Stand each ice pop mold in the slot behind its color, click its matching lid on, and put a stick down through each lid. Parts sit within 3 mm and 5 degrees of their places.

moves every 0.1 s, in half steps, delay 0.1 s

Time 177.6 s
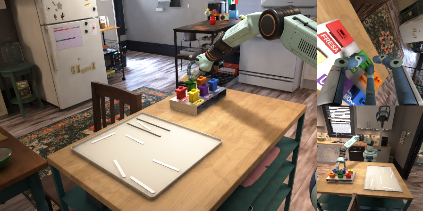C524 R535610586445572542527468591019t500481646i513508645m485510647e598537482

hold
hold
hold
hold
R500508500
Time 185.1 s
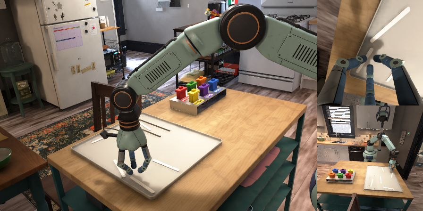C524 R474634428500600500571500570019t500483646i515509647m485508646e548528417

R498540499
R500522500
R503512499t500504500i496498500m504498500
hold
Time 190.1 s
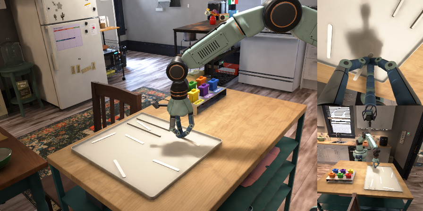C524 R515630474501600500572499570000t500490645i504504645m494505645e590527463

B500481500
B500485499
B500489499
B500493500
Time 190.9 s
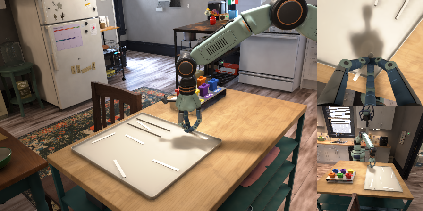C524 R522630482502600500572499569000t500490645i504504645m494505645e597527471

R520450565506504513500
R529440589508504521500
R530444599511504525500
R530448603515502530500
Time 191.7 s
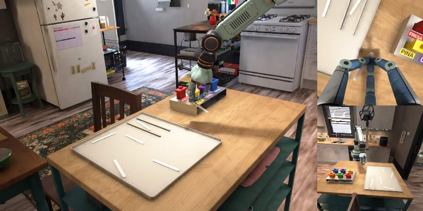C524 R531610517469594516572512568000t500490645i504504645m494505645e618504481

R531454602529498538500
R531454602532498537500
R531454602534498536500
R529456601534498534500
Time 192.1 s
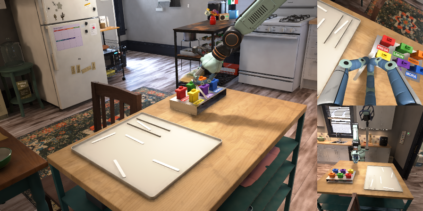C524 R537600540444576534567517572000t500490645i504504645m494505645e629496485

R531456604535500532500
R528458598535500532500
R528458598536500530500
R527460597536500530500
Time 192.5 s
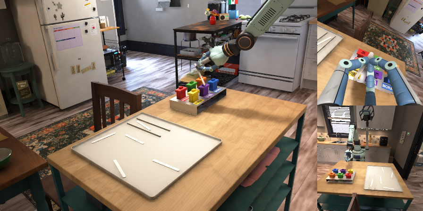C524 R543589562428550549562514577000t500489645i504504645m495504644e634496492

R527462597537500529500
R526468601535502527500
R528480602534504525500
R527512597529504522500
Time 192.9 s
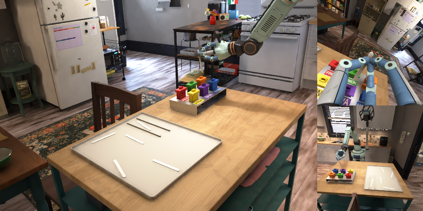C524 R549580583421520558560506580000t500489645i504504645m495504644e635503503

R521544582523502516500
R514558555516502509500
R507554527507502504500
R504538509
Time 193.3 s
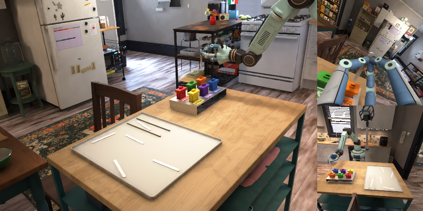C524 R553586601421501561561499579000t500489645i504504645m495504644e633518517

R502520504502500501500
hold
R499502502
hold
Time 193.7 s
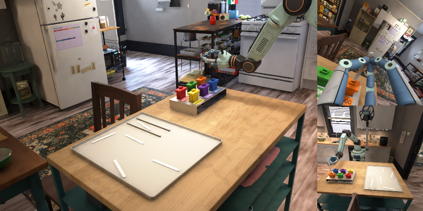C524 R554591602421499561561499579000t500489645i504504645m495504644e632523520

hold
hold
R499508502499498502500
R498516503
R499518502
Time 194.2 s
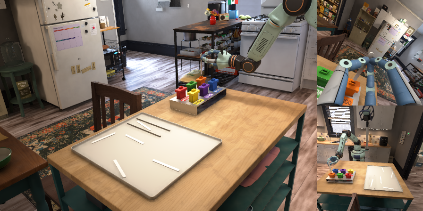C524 R554592602421499561561499579000t500489645i504504645m495504644e631524520

R500512500
R500510500
R500510500
R500510500
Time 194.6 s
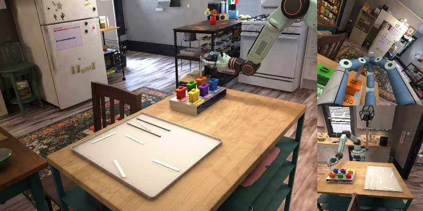C524 R554595602420499560560500580000t500489645i504504645m495504644e631526522

R500512500498500499500
R500510500
R500508500
hold
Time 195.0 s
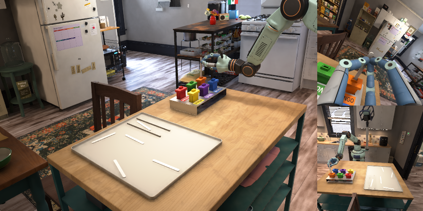C524 R554597602420499560560500580000t500489645i504504645m495504644e630527522

hold
hold
R498512499
R498522499
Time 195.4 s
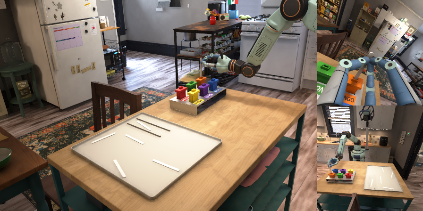C524 R554597602420499560560500580000t500489645i504504645m495504644e630528522

R500530500
R500534500
R500534500
R500528500
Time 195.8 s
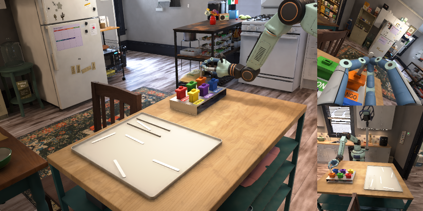C524 R554603603420499560560500580000t500489645i504504645m495504644e629532524

R500516500
Rt500526482i469480468m530481470
Rt500518488i478485479m522486481
Rt500501497i498497494m502497495
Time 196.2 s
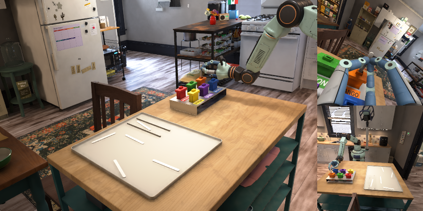C524 R554606603420499560560500580000t500489645i504504645m495504644e629534525

Rt500489501i514506501m487506502
Rt500488502i515508502m486508503
Rt500488503
Rt500495502
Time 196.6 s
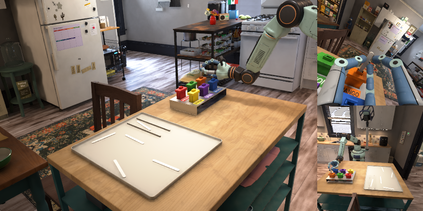C524 R554606602420499560560500580021t500479646i515509645m484509646e629534525

Rt500499500
R501496498
R508474491499502497500m499500500
R514454485500504488500
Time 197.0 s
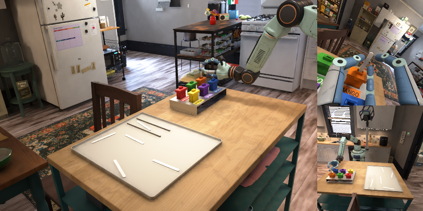C524 R554605602420500561561500580029t500477647i520511646m481512647e629534525

R510458487499510467500
R503474495496514444500
R498482496493512433500
R497486498490510434500t500505500i496498500m505497500
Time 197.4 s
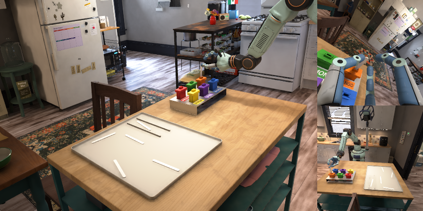C524 R556598600429523566564482575030t500477646i520511646m480511647e631518516

R497488498486504441500
R497488498483498446500t500505500i496498500
R498490499483494458500t500507497i491495496m509495495
R501492503484494468500t500501500i499499500m502499499
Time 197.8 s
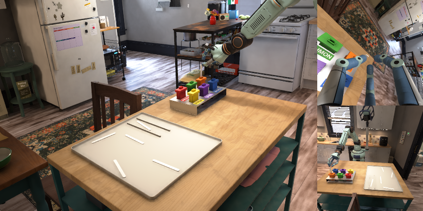C524 R555596600446556563553464577020t500482646i516509646m485509647e632509508

R497494501485492475500m499501501
R496494500481488473500m496502502
R496492500475482471500
R498490503474480473500
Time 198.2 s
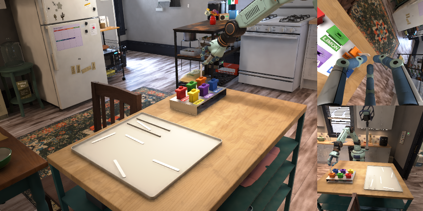C524 R555595599456574551539464585018t500483646i515509646m485508646e632509508

R496492502477480480500
R496496500486484489500
R497498498491490495500
R501500498495496497500
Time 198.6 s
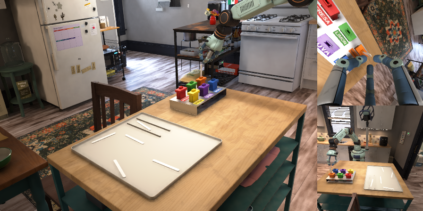C524 R554594599460585534523473593019t500483646i515509646m485509646e630515512

hold
hold
R500500500
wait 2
R492502505494504494500t500505500i496498500m504498500
R485504510489506487500
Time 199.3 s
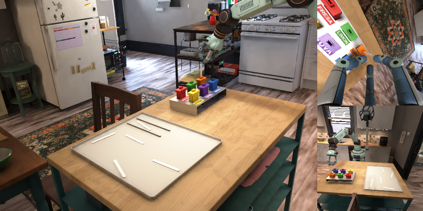C524 R554594599461586533522474594019t500483646i515509646m485509646e630516513

R484508511488508486500i496498500m504498500
R487508511489508487500t500505500i496497500m504498500
R491512507492506490500t500504500i496497500m504498500
R496516502t500505500i496497500m504498500
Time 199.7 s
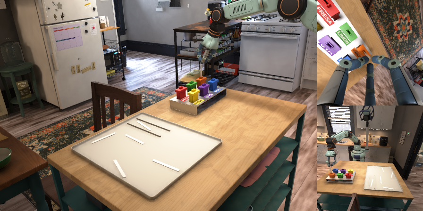C524 R552595601471592527525480595009t500488646i511506647m489506647e625527518

R500514500t500505500i495498500m505497500
R500510500500500500500t500505500i495498500m505497500
R499512502t500502500i497499500m503498500
R499516502t500504498i494496497m505497497
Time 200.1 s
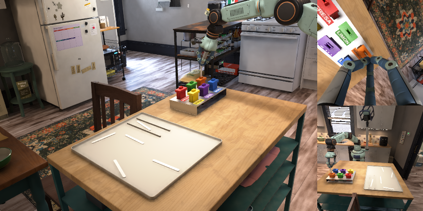C524 R551598601473593526526481595000t500493647i507505648m493504648e623531519

R500522500t500506496i492495494m508495494
R500528500i492495495
R499532502
R499534502i493496496
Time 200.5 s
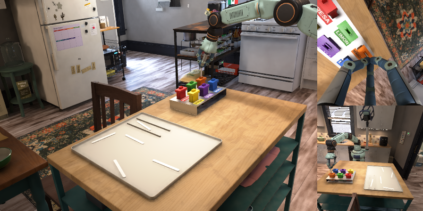C524 R551601602473593526526481595000t500493647i506504647m494504647e623532519

R499532502
R499528502500498500500
R499524502
R502520501
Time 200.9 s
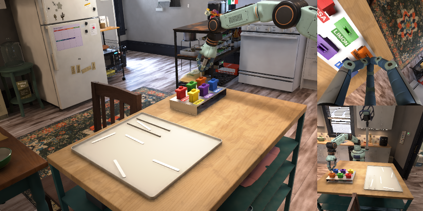C524 R551607602472593526525481595000t500493647i506504647m494504646e622534520

R502514501
R500512500
R500506500
R500498500t500504498i495496497m505497497
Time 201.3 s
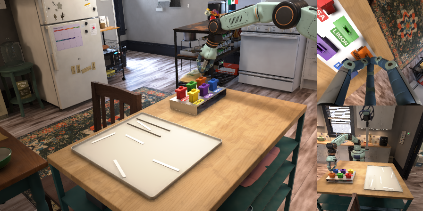C524 R551608602472592526525481595000t500494646i506504646m494504646e622535520

R500490500502498504500t500501499i498499499m502499499
R503482499507496509500t500495500i504502500m496502500
R508478495510496511500t500488500i510505500m490505500
R512480491510494511500
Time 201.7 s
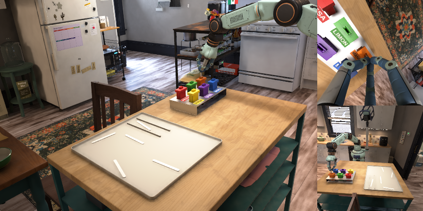C524 R551606602469591528524480595001t500492646i507505647m493505647e624531519

R513486489508494510500
R513492489507496509500
R510496492504498505500
R506498494
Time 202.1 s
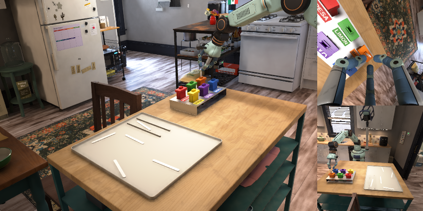C524 R554603600462586532523475594021t500481647i516509647m484509646e628521516

R503500499502500501500
hold
R500500500
hold
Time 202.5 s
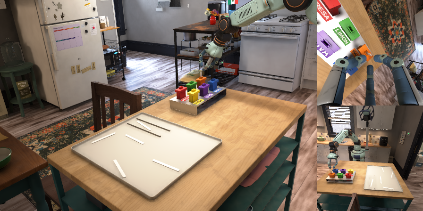C524 R554603599460586533523474594021t500481647i516509647m484509646e629519515

R497502501498500499500
R489518507490498489500
R482534515483500478500
R485544514485500482500
R494544506492500490500
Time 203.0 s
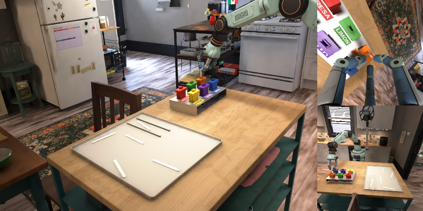C524 R553606601467591527520479596021t500481647i516509647m484509646e625528518

R506526497
R513510489
R513500489
R510500492
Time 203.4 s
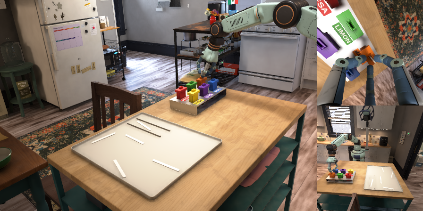C524 R553613601471593524520481596022t500481647i516509647m484509646e624533520

hold
R500500500
R492498505
R488498512i497499499
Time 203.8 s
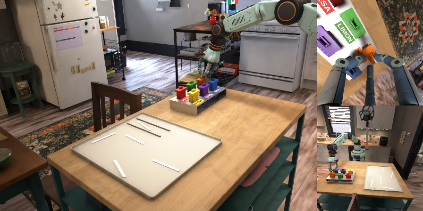C524 R554613600471593524520481596023t500481647i518510647m484509646e624531520

R499490521i499499499
R512484528
R505486524
R493496517
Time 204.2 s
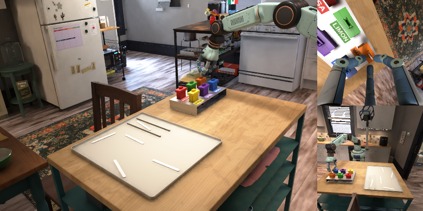C524 R554610604471593524519481596021t500481647i516509646m484509646e624535522

R489500510
R491500507
hold
hold
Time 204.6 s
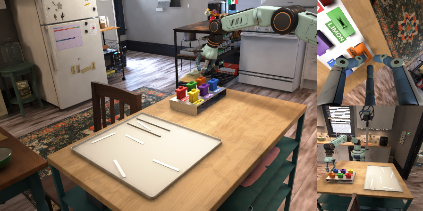C524 R552610606471593524520481596021t500481647i516509646m484509646e623540523

R505500496
R511498490502500501500
R511482490506500506500
R507464488511500513500
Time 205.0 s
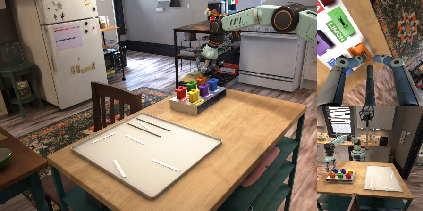C524 R553610605471593524520481596021t500481647i516509646m484509646e624537523

R503466479512500514500
R504480470511500513500
R504492474507500509500
R504496486502500504500
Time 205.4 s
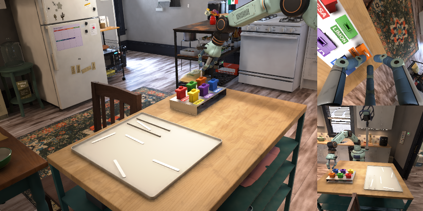C524 R554604601462587532522475594021t500481647i516509646m484509646e628522516

hold
R500500500500500500500
hold
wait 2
R486502461501490498500t500499500i501501500m499501500
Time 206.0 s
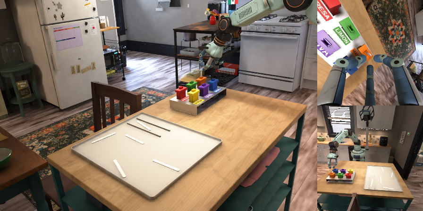C524 R555603600461586533522474594021t500481647i516509646m484509646e629519515

R474506422503480495500
R465508394507470492500
R464514384508460491500
R463518378506452490500
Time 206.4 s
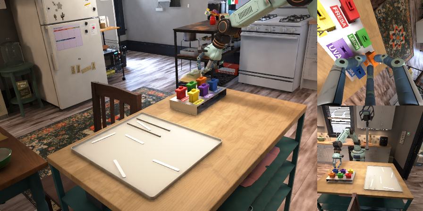C524 R550604585459586530509471595023t500480647i517510646m483510646e628513509

R462518383507448488500
R462518383508444486500
R460518379508440486500
R460518379509438484500
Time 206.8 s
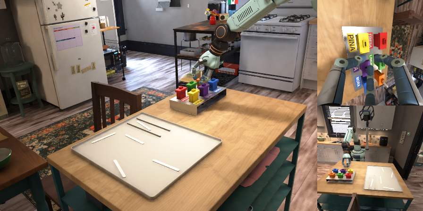C524 R542608559457588520470466589024t500480647i517510646m483510646e625508499

R460518379509436484500
R460518379509432484500
R461518382509432484500
R459518381512430484500
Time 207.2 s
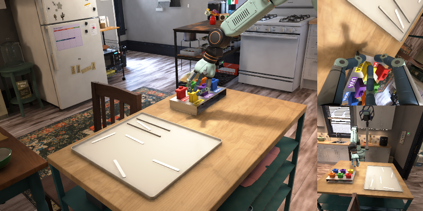C524 R533612532461592507429466561024t500480647i517510646m483510646e620507491

R461518382512432484500
R460518379510430483500
R461518382509432484500
R460518379509432484500
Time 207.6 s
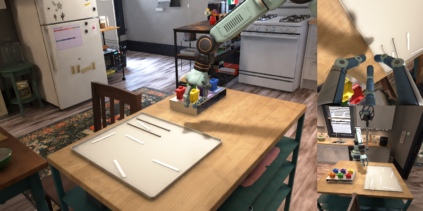C524 R525616506472596498405473514024t500480647i517510646m483510646e611510482

R459518376511434486500
R458518378510438487500
R460518379508442486500
R462518380508446486500
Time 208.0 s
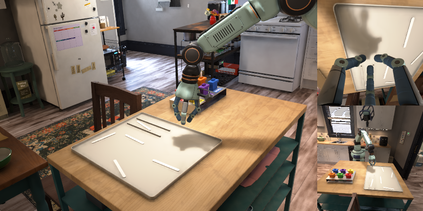C524 R517620479486599495408485464024t500480647i517510646m483510646e602518470

R460520379509450489500
R462522380508456491500
R465528386505460491500
R473536412503472495500
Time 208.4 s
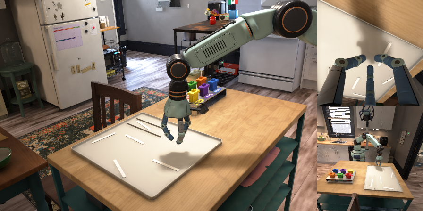C524 R509624453496600498427496431024t500480647i517510646m483510646e592532456

R482540443502484497500
R489530471501492498500
R495518485500496500500
hold
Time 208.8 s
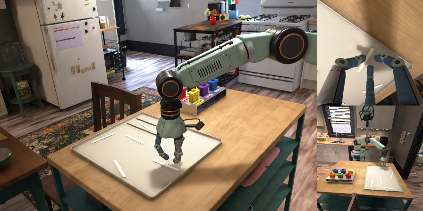C524 R504632439501600500439501421024t500480647i517510646m483510646e587547447

R498500499
hold
hold
R499522502501500503500
R499542502
